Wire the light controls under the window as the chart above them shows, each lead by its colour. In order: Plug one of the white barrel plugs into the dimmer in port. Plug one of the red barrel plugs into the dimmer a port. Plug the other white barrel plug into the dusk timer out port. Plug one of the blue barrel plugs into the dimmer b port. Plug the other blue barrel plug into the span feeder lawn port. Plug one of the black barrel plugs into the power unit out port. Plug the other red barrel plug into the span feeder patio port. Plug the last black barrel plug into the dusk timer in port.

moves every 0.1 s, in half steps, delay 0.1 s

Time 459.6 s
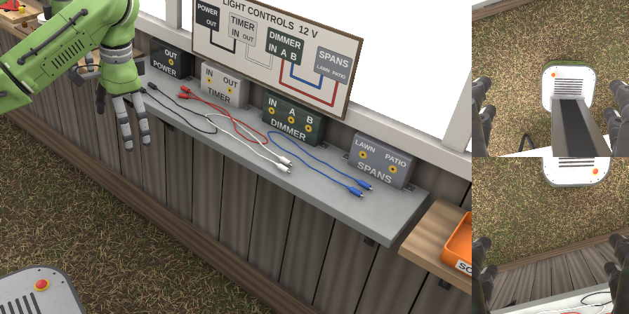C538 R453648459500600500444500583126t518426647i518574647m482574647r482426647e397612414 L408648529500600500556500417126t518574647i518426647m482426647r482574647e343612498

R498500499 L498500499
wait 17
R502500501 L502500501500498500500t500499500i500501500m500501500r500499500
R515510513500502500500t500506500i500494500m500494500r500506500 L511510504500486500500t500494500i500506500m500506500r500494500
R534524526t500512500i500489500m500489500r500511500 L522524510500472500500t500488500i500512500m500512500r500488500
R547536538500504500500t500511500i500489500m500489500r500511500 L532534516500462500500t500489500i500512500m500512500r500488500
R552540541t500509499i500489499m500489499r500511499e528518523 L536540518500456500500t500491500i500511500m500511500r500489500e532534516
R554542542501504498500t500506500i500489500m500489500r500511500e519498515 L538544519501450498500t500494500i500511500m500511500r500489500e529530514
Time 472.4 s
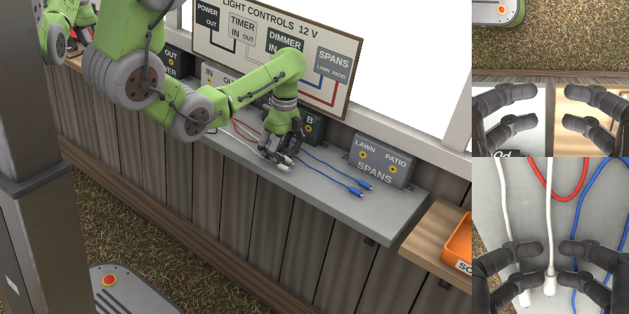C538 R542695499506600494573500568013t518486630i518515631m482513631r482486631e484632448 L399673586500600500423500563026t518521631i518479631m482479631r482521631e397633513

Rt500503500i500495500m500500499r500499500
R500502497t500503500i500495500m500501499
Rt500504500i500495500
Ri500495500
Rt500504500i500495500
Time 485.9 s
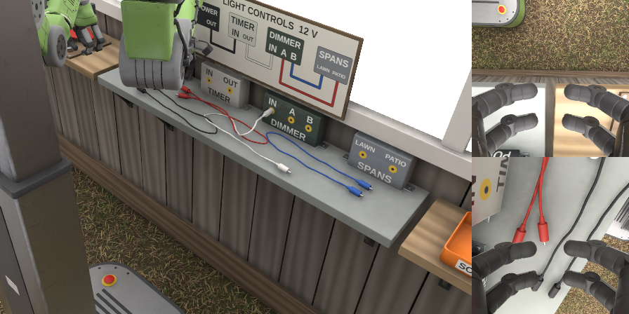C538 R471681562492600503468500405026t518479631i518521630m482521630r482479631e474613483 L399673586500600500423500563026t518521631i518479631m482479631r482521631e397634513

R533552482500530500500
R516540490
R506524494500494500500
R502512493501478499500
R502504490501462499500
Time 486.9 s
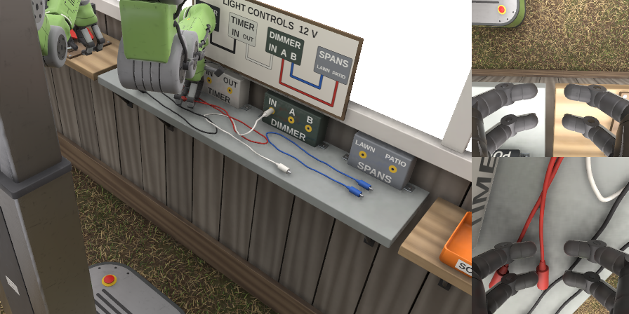C538 R478693557491600501484500401026t518479631i518521630m482521630r482479631e477617480 L399673586500600500423500563026t518521631i518479631m482479631r482521631e397634513

hold
R500502500
hold
hold
hold
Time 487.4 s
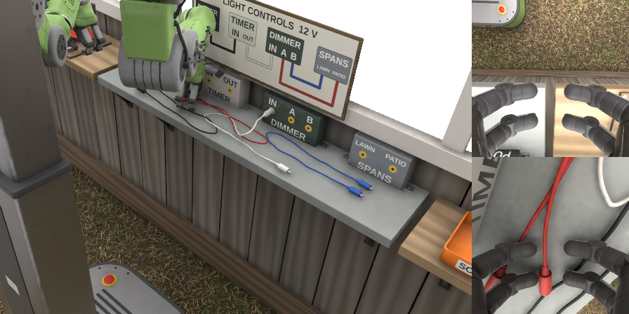C538 R478695557491600501488500401025t518480630i518521630m482521630r482479631e477617481 L399673586500600500423500563026t518521631i518479631m482479631r482521631e397634513

Rt501499500
R500500497t501502500i500498500m500497500r500503500
Rt500504500i500495500m500495500r500505500
Rr500505500
Rt500504500i500496500m500495500r500505500
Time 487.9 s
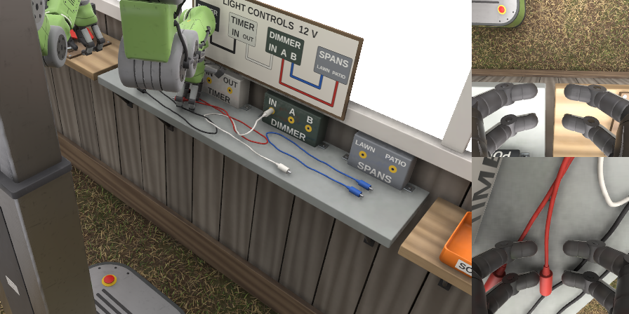C538 R478695557491600501488500401022t519481630i518520630m482519630r482481631e477617481 L399673586500600500423500563026t518521631i518479631m482479631r482521631e397634513

Rt500503500i500495500m500495500r500505500
Rt500503500m500495500r500505500
Rt500503500i500496500m500495500r500505500
Rt500504500i500495500m500501500r500500499
Rt500504500m500501499r500500499
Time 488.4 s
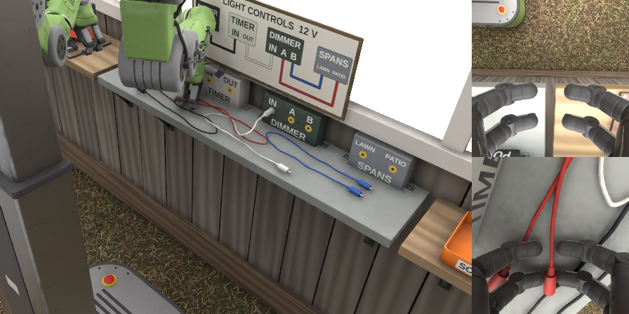C538 R478695557491600501488500401011t518486631i518513630m482513631r482486631e477617481 L399673586500600500423500563026t518521631i518479631m482479631r482521631e397634513

Rt500504500i500495500m500501499
Rt500504500i500495500
Rt500504500i500495500
Rt500504500i500495500
Rt500504500i500495500
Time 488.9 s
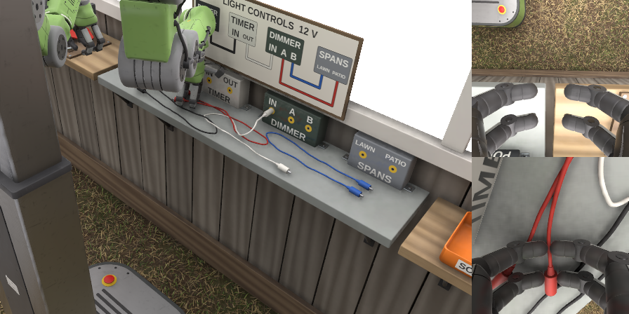C538 R478695557491600501488500401001t519491631i518507631m482514630r482486631e477617481 L399673586500600500423500563026t518521631i518479631m482479631r482521631e397634513

Rt500500499i500497500
Rt500506495i500490493m500490495r500510495
Rt500512490i500481485m500481488r500519488
Rt500518487i500475479m500476483r500525482
R500496497i500476481r500524483
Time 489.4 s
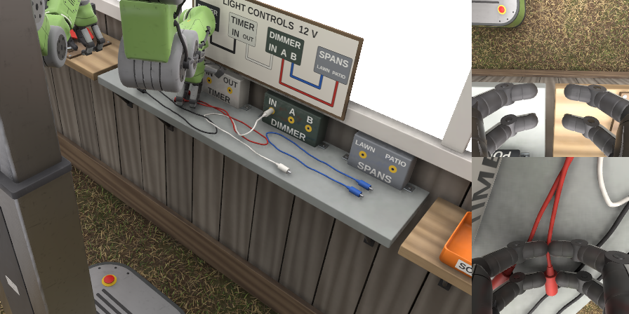C538 R478695557491600501488500401000t519491630i518505630m482512630r482487630e477617481 L399673586500600500423500563026t518521631i518479631m482479631r482521631e397634513

R499478490501502501500t500516489i500477482
R500454480501508501500
R518432469500522500500
R536424457499538499500m500476484
R554438449500552500500
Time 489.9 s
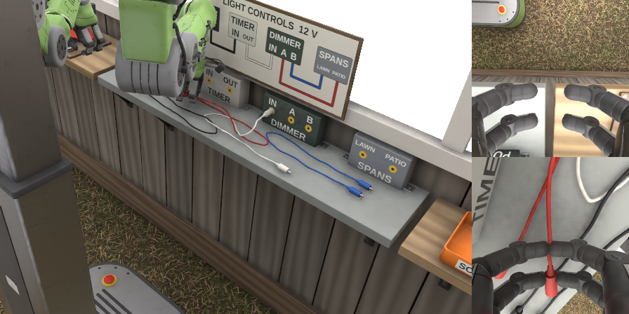C538 R479687554491600502481500402000t519493630i518505630m482512629r482488630e477617476 L399673586500600500423500563026t518521631i518479631m482479631r482521631e397634513

R564462445499562501500
R566486442497566500500
R565496444497566500500m500476483r500524483
R564500442497566500500
R561498439497566500500i500476482
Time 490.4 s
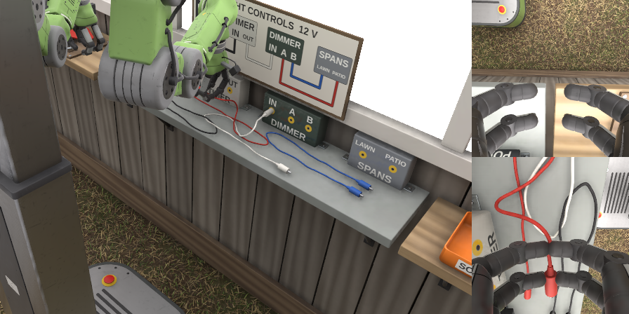C538 R494678541493600507434500425000t519493630i518505629m482512630r482488630e479618462 L399673586500600500423500563026t518521631i518479631m482479631r482521631e397634513

R558500439499564499500
R557500440500564500500
R555500442500566500500
R556500443497566500500r500525483
R555500445497564500500t500516488
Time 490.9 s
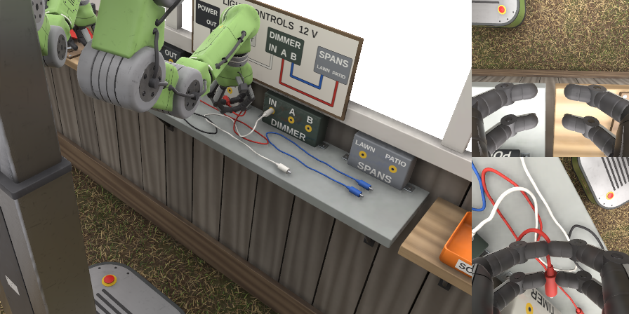C538 R509678526497600509403499474000t519493630i518504630m482512630r482488630e479622450 L399673586500600500423500563026t518521631i518479631m482479631r482521631e397634513

R555500445499564499500
R555500448499564499500
R555502448499564499500
R555506450500564500500
R555512453500562500500i500476481
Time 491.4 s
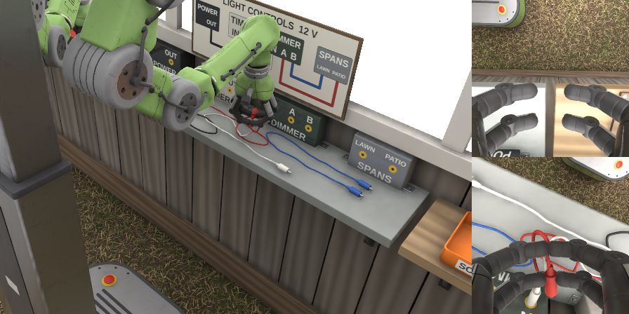C538 R524678512502600509405499531000t519493630i518504630m482512630r482488630e478624444 L399673586500600500423500563026t518521631i518479631m482479631r482521631e397634513

R554526479497548500500
R551534507497530500500
R542526526499514499500
R530510529
R515500519501500499500
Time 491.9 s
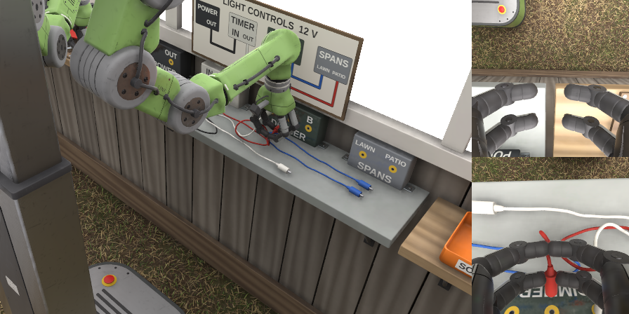C538 R536684508504600506422499563000t519493630i518504630m482512630r482488630e483626448 L399673586500600500423500563026t518521631i518479631m482479631r482521631e397634513

R504496504
hold
hold
hold
R500500500
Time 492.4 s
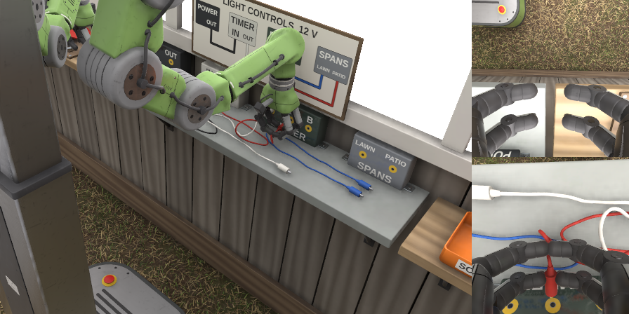C538 R539685512505600507423499563000t519493630i518504630m482512630r482488630e485626450 L399673586500600500423500563026t518521631i518479631m482479631r482521631e397634513

R501500501
R507500510497500500500
R512498519
R512498519
R511498514
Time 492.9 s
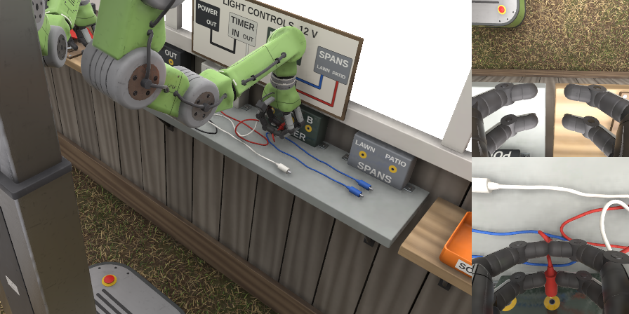C538 R541685514505600505423500563000t519493630i518504630m482512630r482488630e487626453 L399673586500600500423500563026t518521631i518479631m482479631r482521631e397634513

R511496512500500500500
R512496513
R514494517
R517494520
R517494517
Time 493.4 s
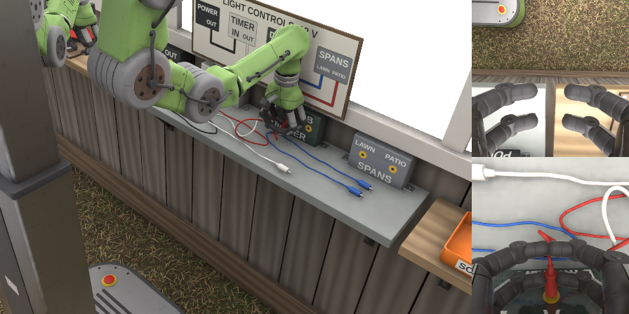C538 R542685516504600505423500564000t519493630i518504630m482512630r482488630e489625456 L399672586500600500423500563026t518521631i518479631m482479631r482521631e397634513

Rm500476483
R507496507
R503496503
R501498499
R499498499
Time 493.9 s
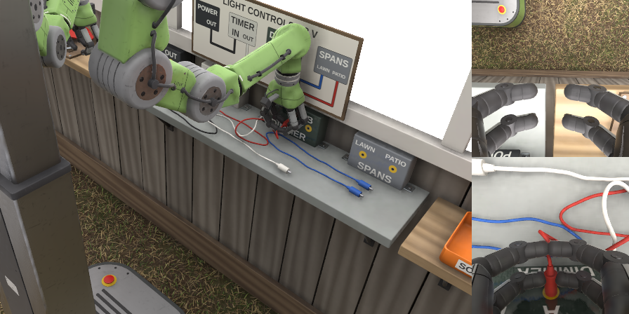C538 R543685517505600505423500564000t519493630i518504630m482512630r482488630e489625456 L399673586500600500423500563026t518521631i518479631m482479631r482521631e397634513

R499498499
R499498499
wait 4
R499498499
R497498497
hold
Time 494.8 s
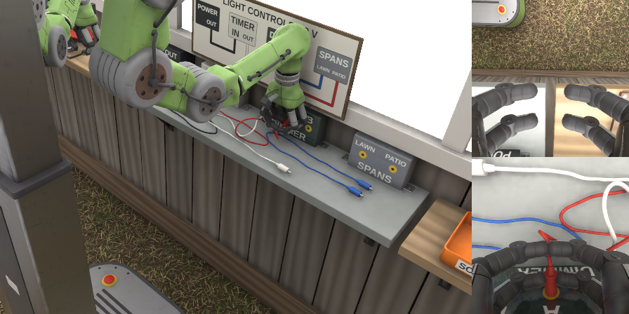C538 R543685517505600505423500564000t519493630i518504630m482512630r482488630e489625456 L399673586500600500423500563026t518521631i518479631m482479631r482521631e397634513

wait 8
Rt500513490i500480485m500479486r500522486
Rt500502497i500495494m500491494r500509494
R499498499t500490500i500512500m500504500r500496500
Rt500486502i500517501m500509501r500491501
Rt500485502i500518502m500510501r500490501
Rt500493500i500511501
Rt500499499i500503500m500503500r500497500
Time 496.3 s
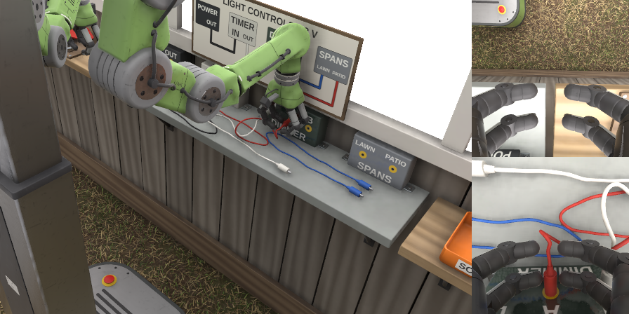C538 R543684517505600505423500564022t519480632i518518631m482519630r482481631e489625455 L399673586500600500423500563026t518521631i518479631m482479631r482521631e397634513

hold
Rm500499500r500501500
hold
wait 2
R496482493
R489464486500502500500
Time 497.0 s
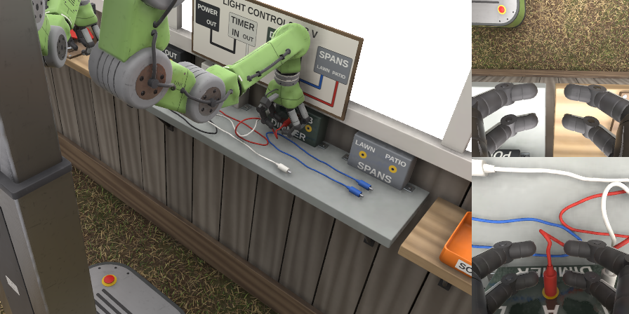C538 R543684517505600505423500563026t519479631i518521631m482521631r482479631e489625455 L399673586500600500423500563026t518521631i518479631m482479631r482521631e397634513

R484458471500516500500
R481466457500530500500
R488480453500548500500
R498494455500560500500
R504502458500568500500
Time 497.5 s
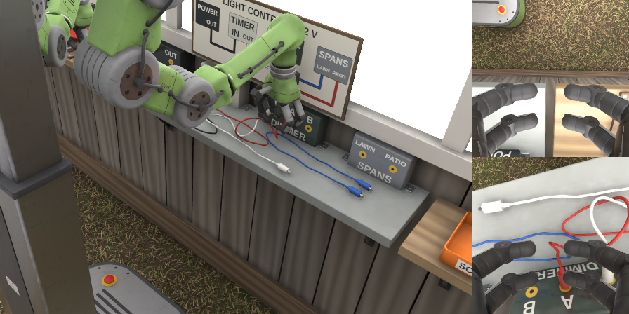C538 R540676508506600504441500581026t519479631i518521631m482521631r482479631e484624450 L399673586500600500423500563026t518521631i518479631m482479631r482521631e397634513

R504502460500568500500
R505502459500568500500
R505502459500566500500
R507500458500566500500
R508500459500566500500
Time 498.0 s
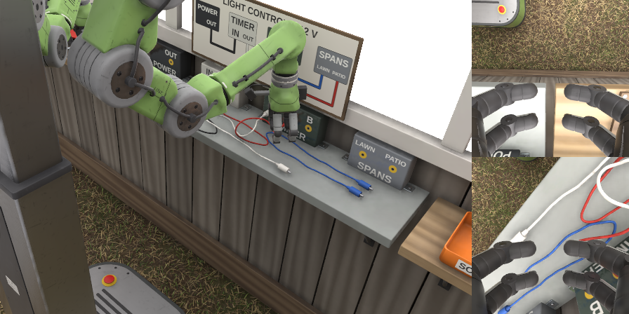C538 R541677499508600501492500600026t519479631i518521631m482521631r482479631e481627445 L399673586500600500423500563026t518521631i518479631m482479631r482521631e397634513

R508500459500568500500
R511502459499566499500
R512502461497564500500
R512500464499558501500
R508500470500546500500
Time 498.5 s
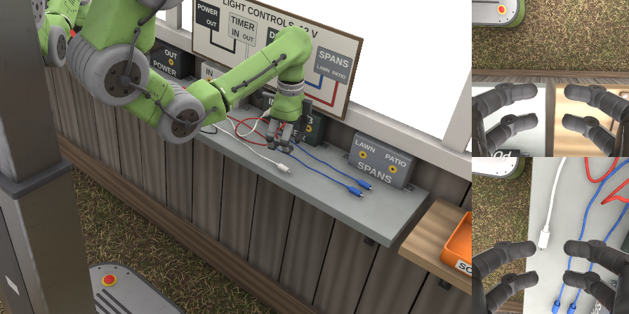C538 R544677488507600496554500584026t519479631i518521631m482521631r482479631e480629443 L399673586500600500423500563026t518521631i518479631m482479631r482521631e397634513

R505500479499532499500
R503500489499516499500
R502500496500506500500
hold
R499498499
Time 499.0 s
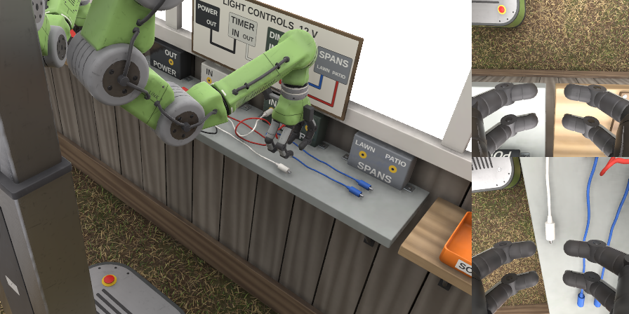C538 R545678484506600494570500572026t519479631i518521631m482521631r482479631e480630443 L399673586500600500423500563026t518521631i518479631m482479631r482521631e397634513

R497500500
R491514505
R484530512
R477546519500498500500
R473554523
R477554519
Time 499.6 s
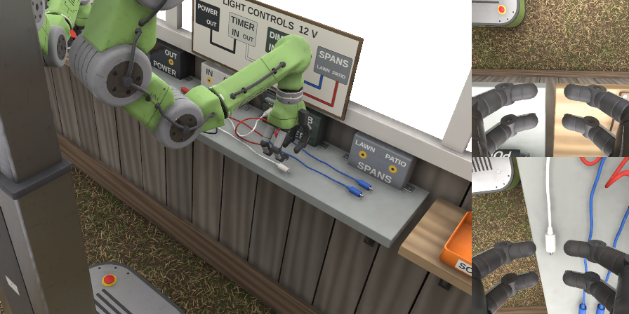C538 R542683487506600494569500572026t519479631i518521631m482521631r482479631e479632442 L399673586500600500423500563026t518521631i518479631m482479631r482521631e397634513

R487546512
R494536503
R497526500
R499514499
hold
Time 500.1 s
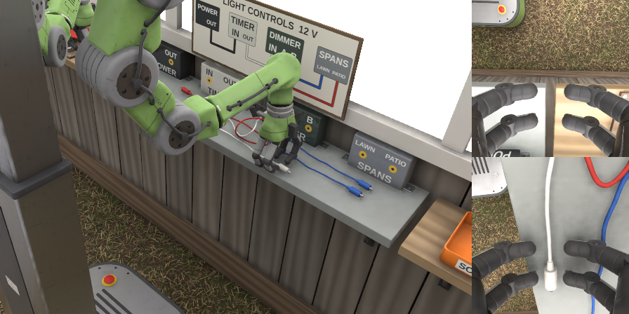C538 R539694490506600493569501572026t519479631i518521631m482521631r482479631e478635442 L399673586500600500423500563026t518521631i518479631m482479631r482521631e397634513

hold
Rt500502500i500498500m500497500r500503500
Rt500504500i500495500m500495500r500505500
Rt500504500r500505500
Rt500504500i500495500m500495500r500505500
Rt500503500i500495500m500495500r500505500
